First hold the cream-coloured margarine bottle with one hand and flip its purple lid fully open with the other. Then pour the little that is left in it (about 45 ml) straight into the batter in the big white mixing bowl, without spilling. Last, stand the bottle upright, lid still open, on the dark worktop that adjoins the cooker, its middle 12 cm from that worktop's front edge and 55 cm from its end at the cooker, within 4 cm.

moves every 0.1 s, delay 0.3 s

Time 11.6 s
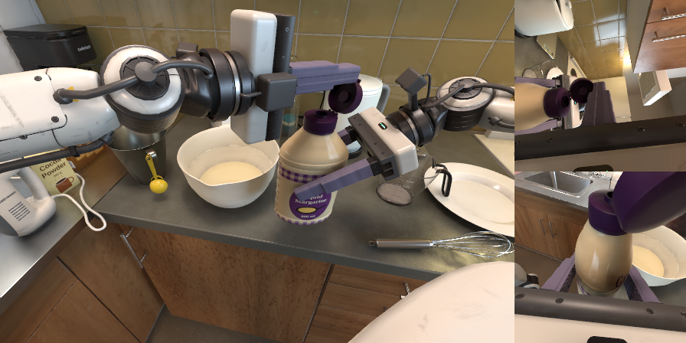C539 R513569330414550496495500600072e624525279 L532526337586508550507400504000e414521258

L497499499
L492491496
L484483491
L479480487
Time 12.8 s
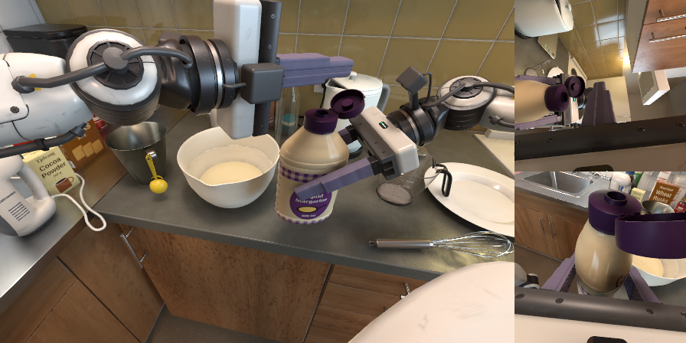C539 R513569330413550496495500600072e624525279 L527522334586509550508400504000e408518254

L465500480e470503475
R499499500499500500500 L461500477
R496498500496500499500 L459500475
R492496501492501499500 L457501475
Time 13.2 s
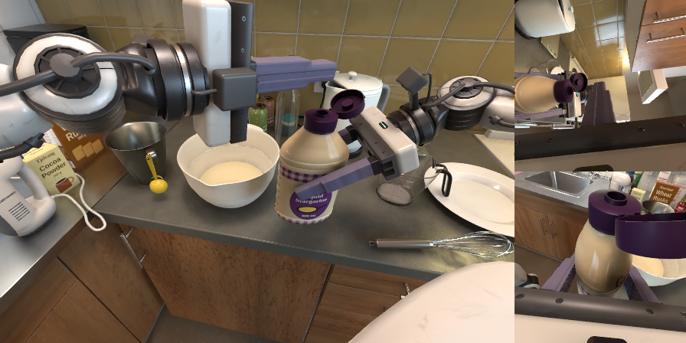C539 R513569330413550496495500600072e624525279 L517522328586509550507400504000e398519246

R485492502486501500500 L457502476
R478488503480502500500 L457503476
R473485504474503499500 L457504476
R469484505470503499500 L457505476e480521459
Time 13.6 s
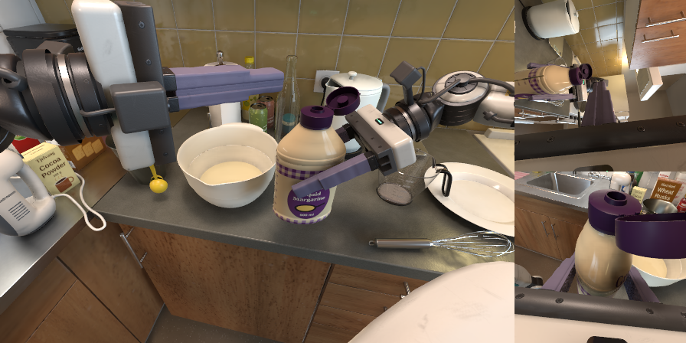C539 R511567330414550492496509599072e622527285 L498522317586509551507400504000e384524230

R467486505469503498500 L457505477e484519459
R467490505469503496500 L458505478e488518460
R468494505469502494500 L463505480
R468498505470502493500e463523533 L470504483
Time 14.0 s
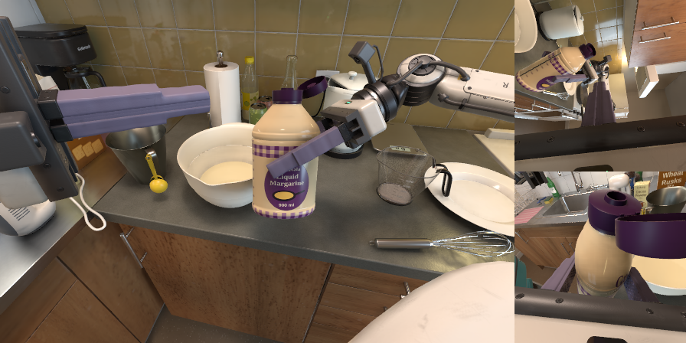C539 R498561332414544475499548588072e613539304 L479524306586509551508400504000e375533212

R470501504470502493500e465515527 L479503488
R473501503470503492500 L487502492
R478500502470504491500 L493501497
R483499500471505491500 L498500500
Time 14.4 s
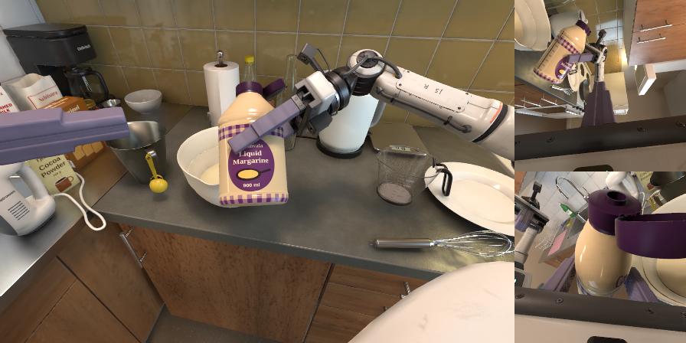C539 R484559334417536458507582556072e597550319 L464526298586509551507400504000e372538199

R488499499473507490500
R491497499475507490500
R493495500476506490500
R493496503477506490500
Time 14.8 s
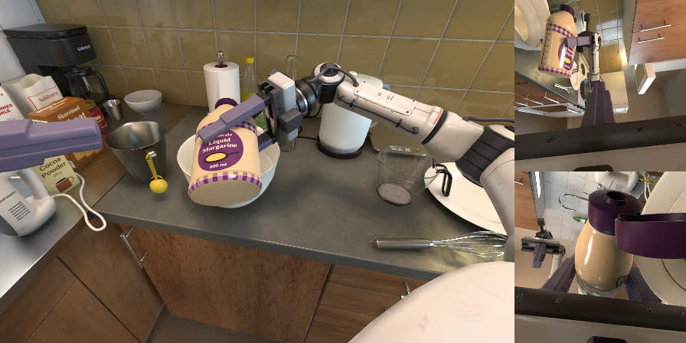C539 R475559334418526448522597514072e589553323 L462527297586509550508400504000e372539197

R493496505478505490500
R493496506478504491500
R493497508479504491500
R493497510479504492500
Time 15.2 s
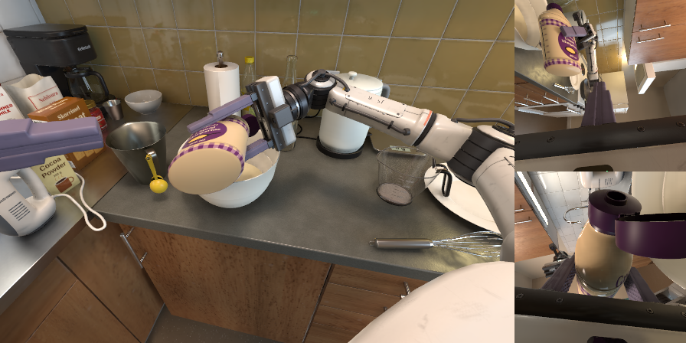C539 R472558335417520448536590476072e586553325 L462526297586509550508400504000e372539197

R493496511479504492500
R492495512480503491500
R492492514480502491500
R492490515480502491500
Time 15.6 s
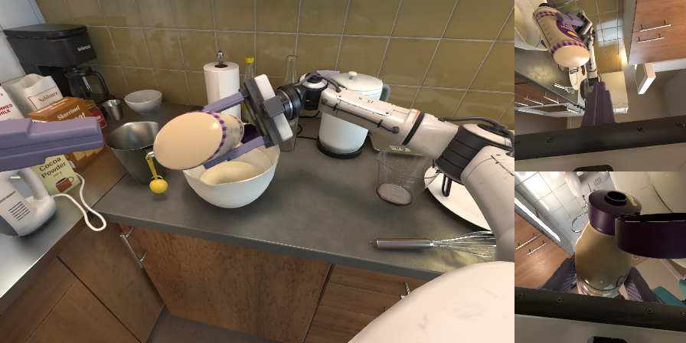C539 R469556339416513447545572447072e582554327 L462526297586509550508400504000e372539197

R493490513482502492500
R494490511485502494500
R496493508489502496500
R497496506493501497500
